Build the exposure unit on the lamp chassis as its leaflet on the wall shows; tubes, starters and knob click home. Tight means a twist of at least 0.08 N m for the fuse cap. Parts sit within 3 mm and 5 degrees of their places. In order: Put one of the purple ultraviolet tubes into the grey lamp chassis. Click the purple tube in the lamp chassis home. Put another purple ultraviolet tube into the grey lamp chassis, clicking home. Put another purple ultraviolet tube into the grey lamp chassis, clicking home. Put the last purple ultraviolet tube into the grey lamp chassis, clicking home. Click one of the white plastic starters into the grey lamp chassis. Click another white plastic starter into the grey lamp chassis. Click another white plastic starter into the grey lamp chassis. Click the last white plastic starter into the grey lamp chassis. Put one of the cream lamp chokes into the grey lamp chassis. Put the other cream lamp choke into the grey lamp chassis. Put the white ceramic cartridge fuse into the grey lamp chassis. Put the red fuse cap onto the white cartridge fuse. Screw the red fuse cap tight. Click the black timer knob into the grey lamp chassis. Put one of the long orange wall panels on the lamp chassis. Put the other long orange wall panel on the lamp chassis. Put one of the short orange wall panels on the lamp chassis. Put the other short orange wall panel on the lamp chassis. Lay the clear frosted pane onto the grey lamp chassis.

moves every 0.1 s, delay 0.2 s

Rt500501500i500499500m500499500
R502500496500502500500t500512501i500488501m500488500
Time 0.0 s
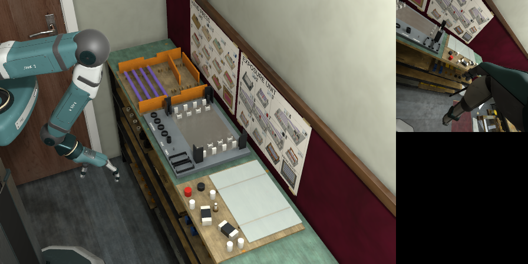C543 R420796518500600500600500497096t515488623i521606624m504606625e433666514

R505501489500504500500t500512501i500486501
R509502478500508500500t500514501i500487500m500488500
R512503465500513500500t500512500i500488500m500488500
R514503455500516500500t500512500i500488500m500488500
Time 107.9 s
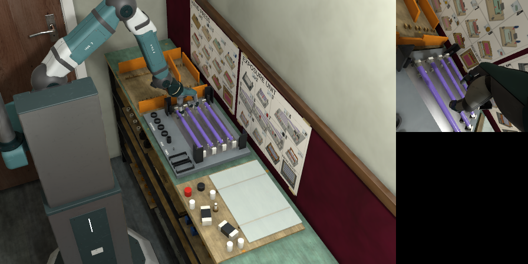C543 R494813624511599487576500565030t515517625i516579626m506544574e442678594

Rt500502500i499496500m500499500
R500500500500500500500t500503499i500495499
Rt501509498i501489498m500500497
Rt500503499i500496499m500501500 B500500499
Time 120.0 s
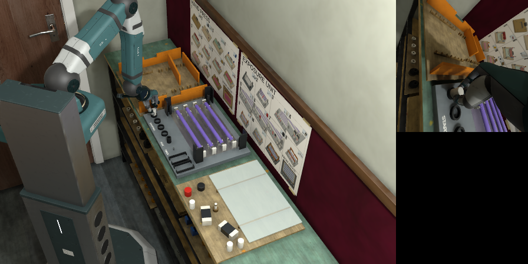C543 R455834647517598494540499592007t514530624i516559625m506545563e439693624

R499508500
R499503500
R499499500
R499498500
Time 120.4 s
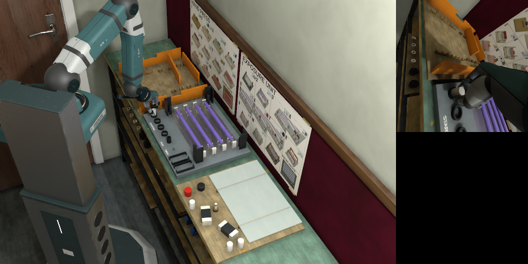C543 R455835648517598494540499592007t513530624i516558625m506545563e439694625

R499496500
R499495500
R499494500
R499494500
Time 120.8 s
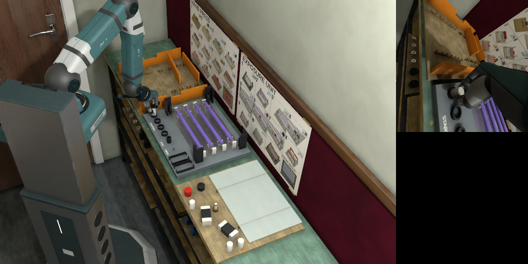C543 R455834648517598493540499592007t513530624i516559625m506545563e439694624

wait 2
Rt502509498i502491497
R499494500t500499500i500499500
R500489498t500498500i500502500
R501486494500501500500t500496500i499504500
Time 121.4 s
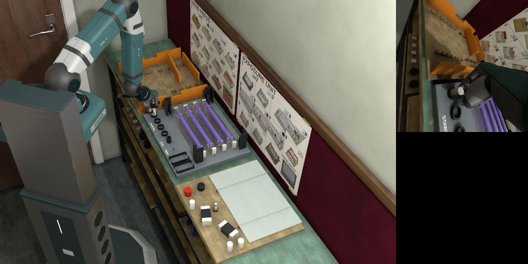C543 R455834647517598493540499592008t513529624i516559625m506545563e439693624

R506485483500504500500t501494500i500508500m500500502
R510485472500507500500t501497500i500507499m500497504
R515489460500510500500i500505500m500500505
R518495452499513500500t501501500i500501500m500500506
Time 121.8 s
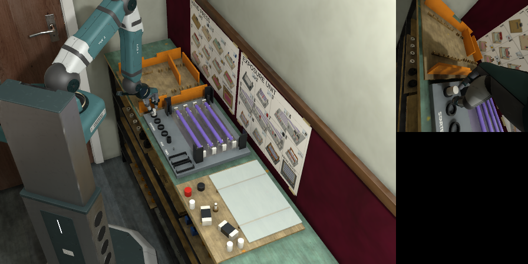C543 R456829644517598493542499591015t514525625i515565626m506545563e439688621

R520498447499515500500m500500506
R520498446500516500500m500500505
R520498445500517500500m500500503
R521498445500518500500m500500502
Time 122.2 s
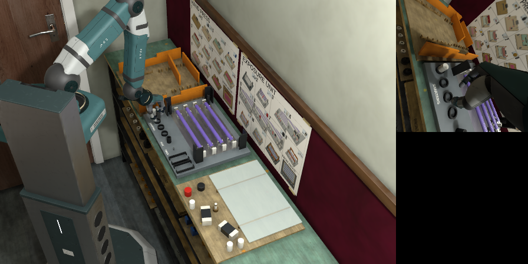C543 R462825626515598490558500582017t515524624i515569626m506544570e447685611

R521498444499518500500
R521498444499518500500
R520499444499519500500
R520499444500519500500
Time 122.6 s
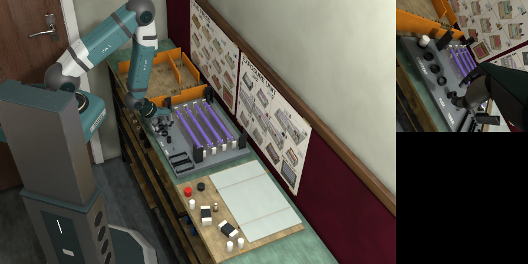C543 R470824604512598487577499564017t515525624i515569626m506543574e457685596

R521498444500519500500
R521498444499518500500
R520498443499518500500
R520498443499517500500
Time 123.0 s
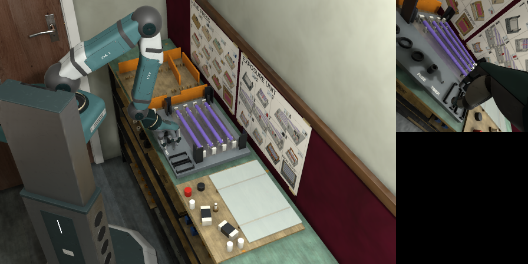C543 R478824581507599485591500541017t515525624i515569626m506543574e463684577

R520497443499517499500
R519498443499516499500t500499500i499501500
R519498444499515500500
R520498444500514500500
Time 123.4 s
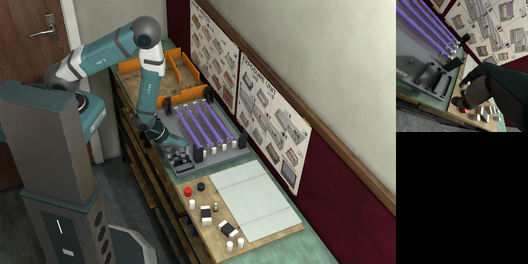C543 R486823559503599483599500517017t515525624i515569626m506543574e464682559

R519498444500514500500
R517500447499512500500
R514504456499509500500
R510508468499506500500
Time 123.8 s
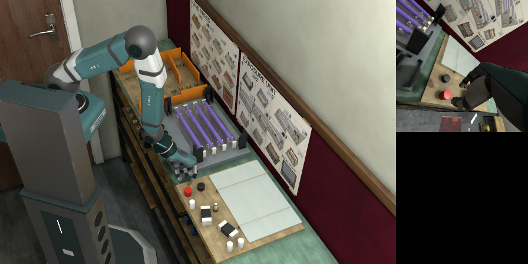C543 R494822536499599483600500496018t515524625i515570626m506543574e461682544

R505510481500504500500
R502509492
R500506497
hold
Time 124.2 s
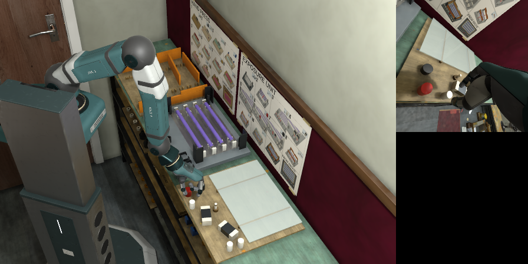C543 R498825523497599483599500485018t515524625i515570626m506543574e461685536

hold
hold
hold
R500503500
R500507500
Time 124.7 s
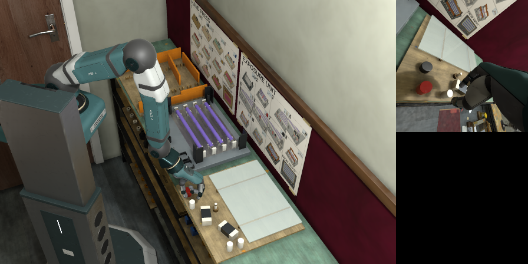C543 R498827522497599483599500485018t515524625i515570626m506543574e461687535

R500513500
R500517500
R501517499
R500515499
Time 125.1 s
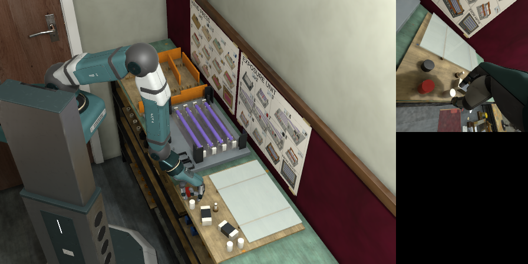C543 R498831522497599483599500485018t515524625i515570626m506543574e463689535

R500511500
R500507500
hold
hold
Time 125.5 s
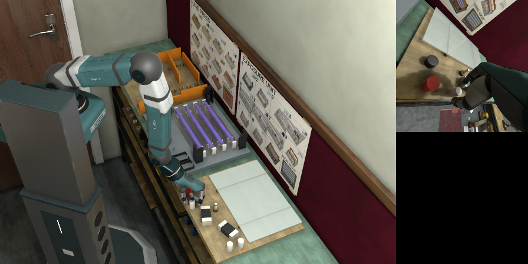C543 R499836522497599483599500485018t515524625i515570626m506543574e465695533

Rt500506500i500494500
hold
Rt500506500i500494500
Rt500505500i501494500
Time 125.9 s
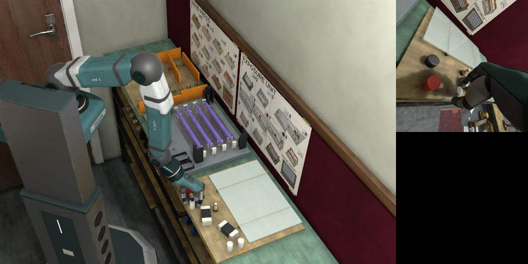C543 R498837522497599483599500485014t515527625i515567626m506543574e465696533

Rt500504500i501494500
Rt500501499i500497499
Rt501505498i501494498m500500499
Rt501510497i501491497m500500497
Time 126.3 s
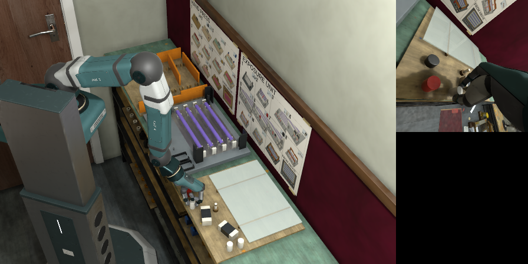C543 R498837522497599483599500485007t515530625i515562626m506543574e465696533

hold
Rt501510497i501491497m500500497
Rm500500497
Rm500500497
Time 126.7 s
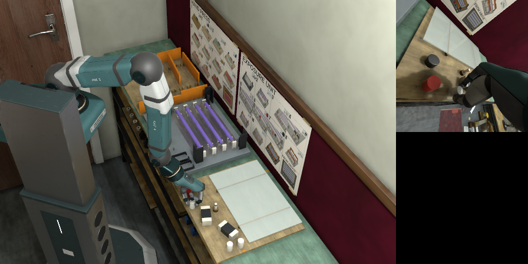C543 R498837522497599483599500485006t515531624i515561625m507543571e465696533

Rt501509498m500500497
R500499500t501511497i502488496m500500497
R500494501t502516495i503484494m500500497
R499486502499499500500t502517495m500500497
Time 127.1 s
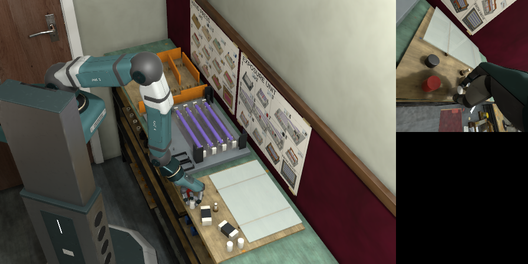C543 R498837522497599483599500485006t515531624i515561625m507544567e465696533

R497476507499498500500
R495470514500497500500m500501498
R491472525500495500500
R488479536500492500500t501517494i502483494
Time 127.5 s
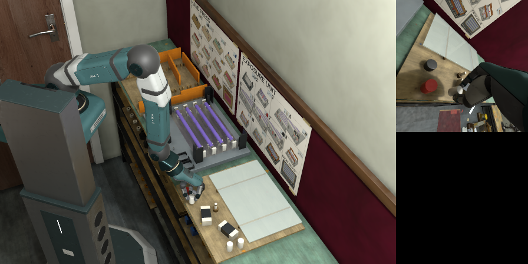C543 R498829524498598482599500487005t515532624i516561625m507544564e463691535

R485489545500490500500
R484496550500488500500i503483494
R483499552500487500500
R482500554501486501500
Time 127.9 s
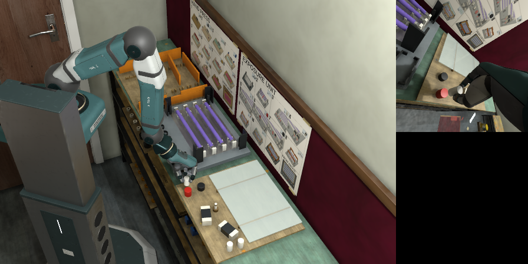C543 R492822539500598482600499499005t515533624i515561625m507545563e461681544

R482501554501485501500
R482501554501484500500
R482501555501484500500
R482501555501483500500
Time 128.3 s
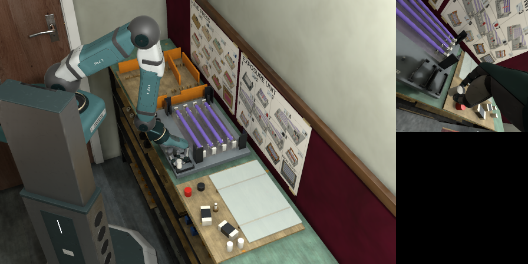C543 R485822561504598482598500520005t515533624i516561625m507545563e463681558

R482501555500482500500
R482501555500482500500
R482501555501482501500
R481501555501482501500
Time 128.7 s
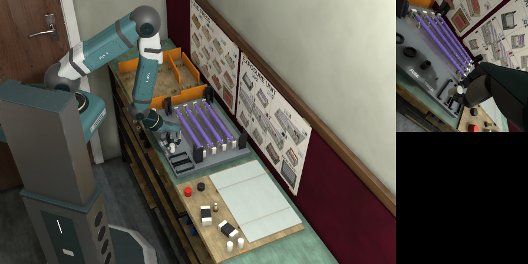C543 R478822583508598484590500544005t515533624i516561625m507545563e462682576

R481500555501482500500
R481500556501482500500
R481501556501483501500
R481501555501483501500
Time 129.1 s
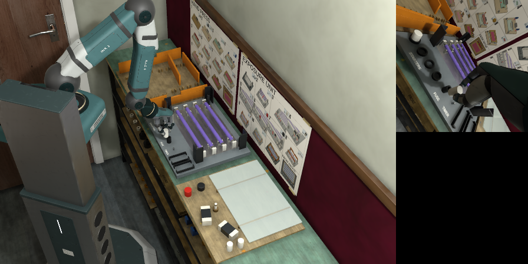C543 R470822604512598486575500566005t515533624i516561625m507545563e457682593

R481502554501484500500
R482505551501486500500
R485511542500489501500
R489516530500492501500
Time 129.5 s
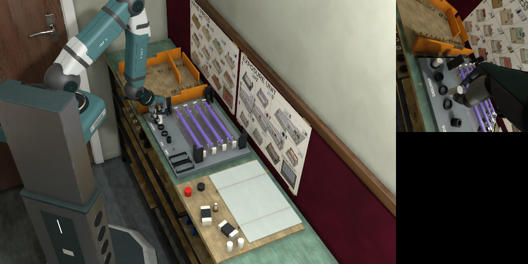C543 R463823626515598489558500582005t515533624i516561625m507545563e447682608

R493516517
R496513508501498500500
R498507503
hold
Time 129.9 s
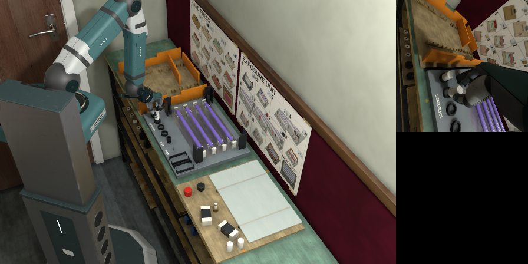C543 R459829637515598491550501587005t515533624i516561625m507545563e443687617

hold
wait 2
R500500500501500499500
R501501499
R501503499501500499500
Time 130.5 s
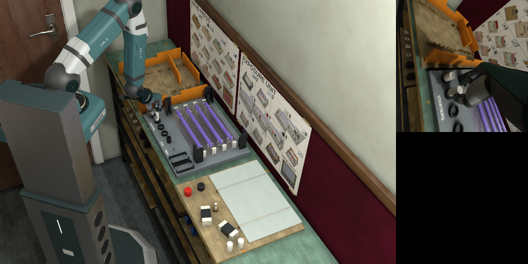C543 R459830637515598491549500587005t515533624i516561625m507545563e443689618

R501504499
R501504499
hold
R500502500
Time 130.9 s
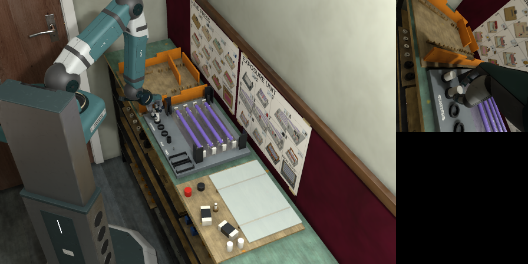C543 R459831637516598492549499587005t515533624i516561625m507545563e444691619

Rt503517495
hold
hold
R500502500
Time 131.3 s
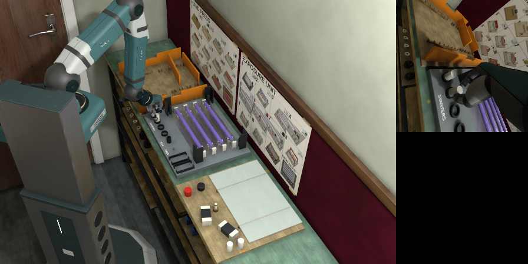C543 R460832637516598492549499587005t515532624i516561625m507545563e444692619

R500505500
R500507500
R500508500
R500509500
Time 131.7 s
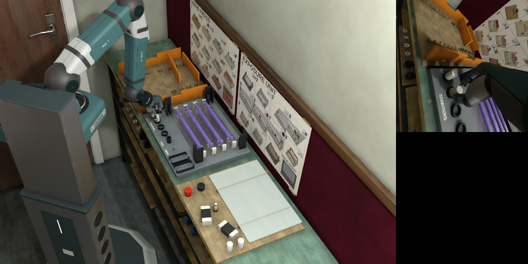C543 R460833637516598492549499587005t515532624i516561625m507545563e445693619

R500510500500500500500
R499508500
R498505500
R498500500
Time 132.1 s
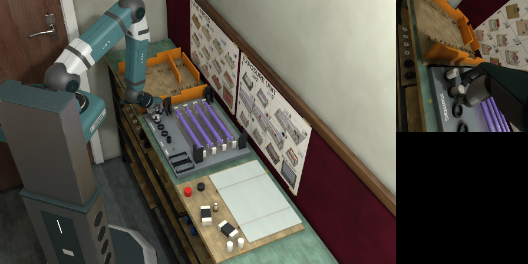C543 R460835637517598493549498587003t513534624i516559625m507545563e446695620

R498497500
R498496500t507515495
R498496500
R499495500t506516494i503484494
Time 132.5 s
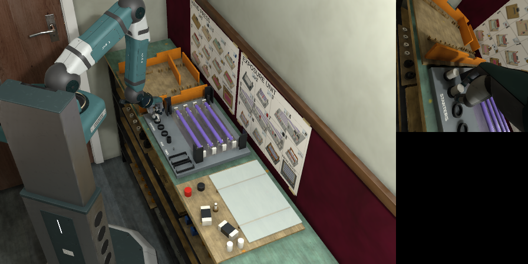C543 R460834637517598493549498587002t513534624i516559625m507545563e445695620

R499495500
Rt502510497
Rt500504499i500494498
Rt500499501i499500500m500500501
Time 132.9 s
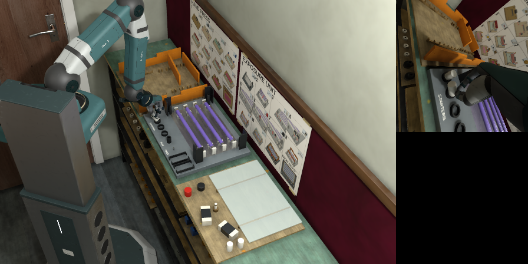C543 R460832637517598493549498587000t516541621i517552623m507545563e445692619

Rt500497501i499502501m500499503
R500500500t500499501m499499510
R500497500499500501500t501501500i500499500m499499508
R500493501498501503500t501503499i500498499m500500503
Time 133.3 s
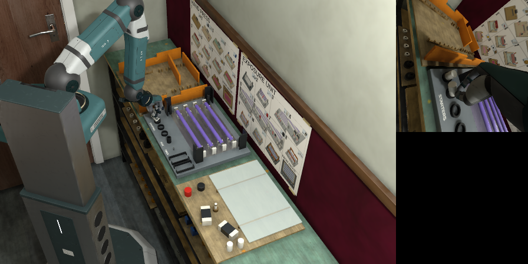C543 R459832637517598493549498587000t515540622i517554624m507544565e445692619

R499492501498501503500t501504499i501497499m500500497
R499493501498501503500t501505499i501496499
R500496500t501505499i501495499m500500497
R501498500499500501500t499499502i499501502m500500505
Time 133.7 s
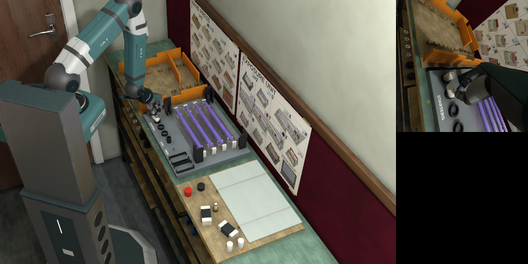C543 R459830637513599490550502587000t516541622i517553623m506543569e443689618

Rt499499502i499501502m500500506
Rt500501501i500498501
Rt500502499i500497499
Rt501511496i502488495m500500498
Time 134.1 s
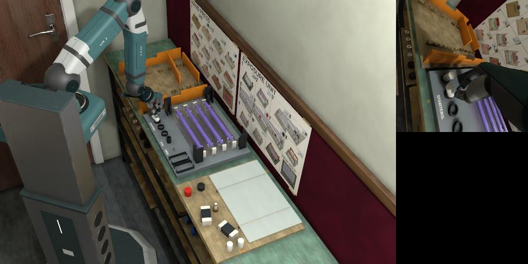C543 R459829637512599489550504586000t515540624i516554626m506543573e443687617

Rt502519493i504481492m500500497
Rt501514495i502487495m500500497
Rt501509497i502491497
Rt501499499i500501499m500500501
Rt500486500i499513500m500500503
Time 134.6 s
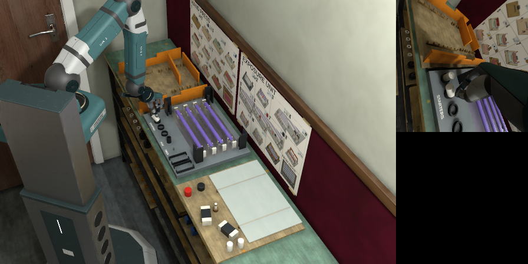C543 R459829637512599489550504586000t515542624i517552625m506543571e443687617

Rt500482500i498518500m500500503
Ri499515501
hold
hold
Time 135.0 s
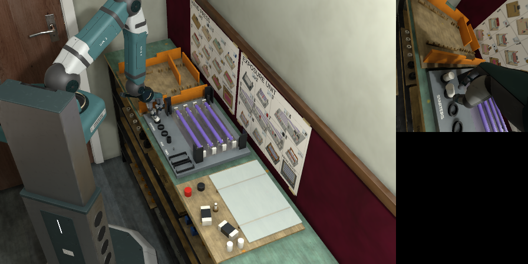C543 R459829637512599489550504586011t515528624i515566625m506543574e443687617

Ri499501500
R499500500t500500501
R496500501501499499500
R494501503502499499500
R493503504502499499500
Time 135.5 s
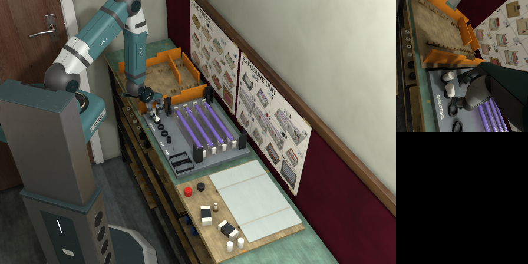C543 R459829637512599489550504586018t515523624i515570626m506543574e443687617

R494506503502499499500t500501500
R496509502
R498510501501500500500
R499509500
